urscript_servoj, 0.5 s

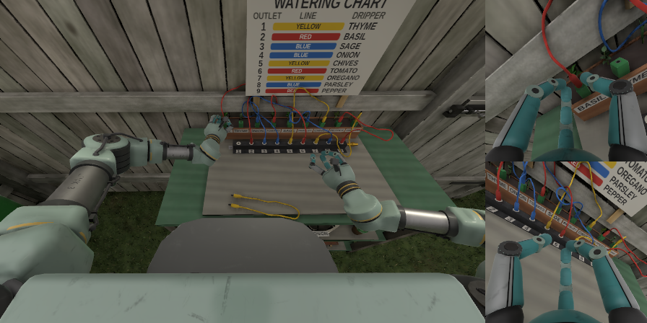R joints 46 72 -93 134 -19 -74 -142, 480 -302 160, 97 10 -22, 10 -100 0, 17, tips 0 -34 146, 8 4 147, -6 3 146. L joints 71 25 -108 88 0 -75 -138, 710 104 144, 98 -9 -15, -10 -99 -6, 17, tips 0 34 147, 8 -4 147, -6 -3 146. Torso joints 425. Base. Head 0 53. Camera 101 -2 632, 60 0 -80, 0 -100 0
servoj([0.8083, 1.2516, -1.6283, 2.3346, -0.3312, -1.2874, -2.4844]) # right
rq_move(224) # right
set_thumb([0.000, -0.034, 0.146]) # right
set_index([0.008, 0.004, 0.147]) # right
set_middle([-0.006, 0.003, 0.146]) # right
servoj([1.2448, 0.4387, -1.8900, 1.5351, -0.0011, -1.3085, -2.4079]) # left
rq_move(224) # left
set_thumb([0.000, 0.034, 0.147]) # left
set_index([0.008, -0.004, 0.147]) # left
set_middle([-0.006, -0.003, 0.146]) # left
set_torso([0.425])
set_base([0.000, 0.000, 0.0000])
set_head([-0.0016, 0.9207])

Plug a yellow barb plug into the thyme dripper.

servoj([0.8094, 1.2520, -1.6279, 2.3344, -0.3297, -1.2861, -2.4851]) # right
rq_move(226) # right
set_thumb([0.000, -0.035, 0.146]) # right
set_index([0.007, 0.004, 0.146]) # right
set_middle([-0.005, 0.003, 0.146]) # right
servoj([1.1839, 0.5806, -1.8437, 1.9692, 0.0947, -1.6644, -2.4292]) # left
rq_move(225) # left
set_index([0.007, -0.004, 0.146]) # left
set_middle([-0.006, -0.003, 0.145]) # left
set_base([0.000, 0.000, 0.0003])
set_head([-0.0004, 0.9202])
